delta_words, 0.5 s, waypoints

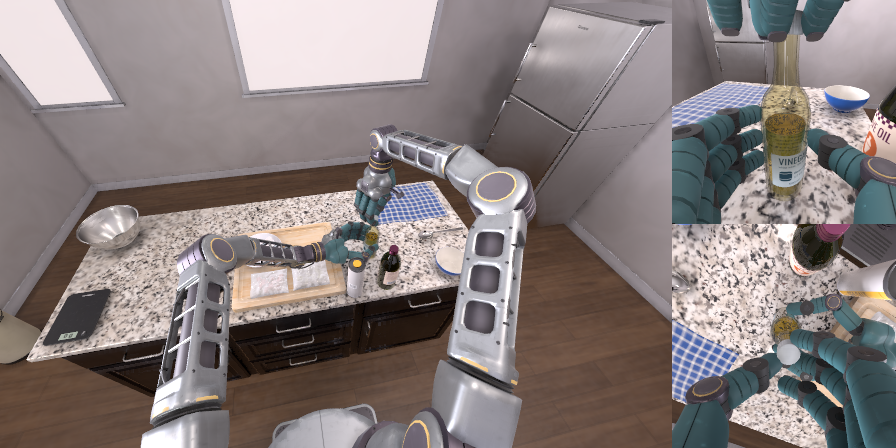R 158 792 815, 0 100 -1, -77 -1 -64, 16, tips 0 -17 231, 37 21 235, 0 27 235, -37 2 230. L 150 943 795, 90 17 40, 41 0 -91, 60, tips 0 46 232, 37 -41 234, 0 -42 234, -37 -41 234. Camera 1973, 0 72 69, 100 0 0

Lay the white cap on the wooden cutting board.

R left 6 up 3 near 4 ccw 37 close 14t500518493i500487496m500486495r500500500 L near 1 cw 1 close 15t500479494i500512497m500512497r500512497
